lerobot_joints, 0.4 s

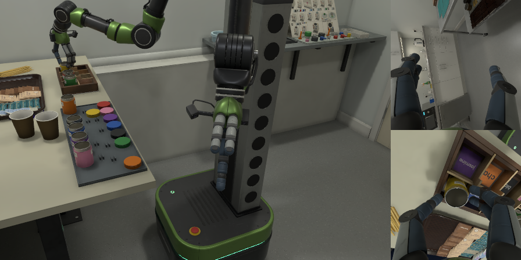R joints 33 16 92 -15 -72 -156, 518 -532 822, -1 4 -100, -54 84 3, 50, tips 0 -34 146, 12 33 147, -12 33 147. L joints 58 -9 134 0 -102 0, 323 599 953, 48 75 -45, -25 -38 -89, 126, tips 0 75 145, 12 -74 147, -12 -74 147. Torso joints 588. Base. Camera 573 1020 1306, -36 -79 -50, -91 41 3
{"right_j1.pos": 33.0, "right_j2.pos": 15.8, "right_j3.pos": 92.1, "right_j4.pos": -14.7, "right_j5.pos": -72.5, "right_j6.pos": -155.6, "right_grip.pos": 40, "right_thumb_x.pos": 0.0, "right_thumb_y.pos": -34.2, "right_thumb_z.pos": 145.5, "right_index_x.pos": 11.5, "right_index_y.pos": 33.0, "right_index_z.pos": 146.8, "right_middle_x.pos": -11.5, "right_middle_y.pos": 33.1, "right_middle_z.pos": 146.8, "left_j1.pos": 57.7, "left_j2.pos": -9.0, "left_j3.pos": 133.7, "left_j4.pos": 0.2, "left_j5.pos": -101.7, "left_j6.pos": -0.4, "left_grip.pos": 100, "left_thumb_x.pos": 0.0, "left_thumb_y.pos": 75.2, "left_thumb_z.pos": 145.4, "left_index_x.pos": 11.5, "left_index_y.pos": -74.1, "left_index_z.pos": 146.5, "left_middle_x.pos": -11.5, "left_middle_y.pos": -74.1, "left_middle_z.pos": 146.5, "t1.pos": 587.8, "forward.pos": 0.0, "left.pos": 0.0, "turn_left.pos": 0.0}

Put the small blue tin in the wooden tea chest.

{"right_j1.pos": 33.1, "right_j2.pos": 16.4, "right_j3.pos": 94.0, "right_j4.pos": -14.5, "right_j5.pos": -74.8, "right_j6.pos": -156.3, "right_grip.pos": 41, "right_thumb_x.pos": 0.0, "right_thumb_y.pos": -34.6, "right_thumb_z.pos": 145.3, "right_index_x.pos": 11.5, "right_index_y.pos": 33.7, "right_index_z.pos": 146.8, "right_middle_x.pos": -11.5, "right_middle_y.pos": 32.8, "right_middle_z.pos": 146.9, "left_j1.pos": 57.7, "left_j2.pos": -9.0, "left_j3.pos": 133.7, "left_j4.pos": 0.2, "left_j5.pos": -101.7, "left_j6.pos": -0.4, "left_grip.pos": 100, "left_thumb_x.pos": 0.0, "left_thumb_y.pos": 75.2, "left_thumb_z.pos": 145.4, "left_index_x.pos": 11.5, "left_index_y.pos": -74.1, "left_index_z.pos": 146.5, "left_middle_x.pos": -11.5, "left_middle_y.pos": -74.1, "left_middle_z.pos": 146.5, "t1.pos": 587.9, "forward.pos": 0.0, "left.pos": -0.2, "turn_left.pos": 0.0}
